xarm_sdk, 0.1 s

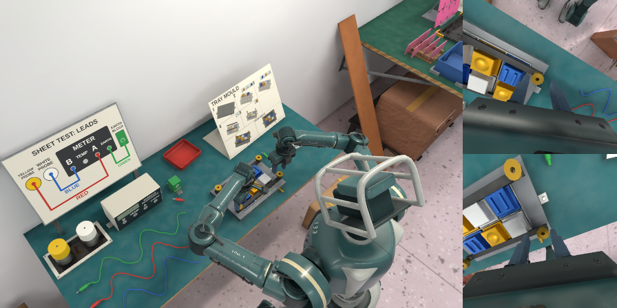R 461 -208 102, 0 0 -100, -19 -98 0, 41. L 446 40 102, -1 1 -100, -26 97 1, 41. Base. Camera -60 648 1362, 44 -46 -77, -69 -73 4
right.set_servo_cartesian([460.9, -208.0, 102.1, -180.0, -0.1, -11.2])
right.set_gripper_position(318)
left.set_servo_cartesian([445.8, 40.3, 101.9, 179.5, -0.3, -164.9])
left.set_gripper_position(318)
base.move(0.0, 0.0, 0.0)

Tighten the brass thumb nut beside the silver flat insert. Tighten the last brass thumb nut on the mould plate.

right.set_servo_cartesian([451.7, -207.8, 100.8, -180.0, -0.1, -7.1])
left.set_servo_cartesian([446.1, 40.2, 101.8, 179.5, -0.3, -164.9])
base.move(0.2, 0.0, 0.0)
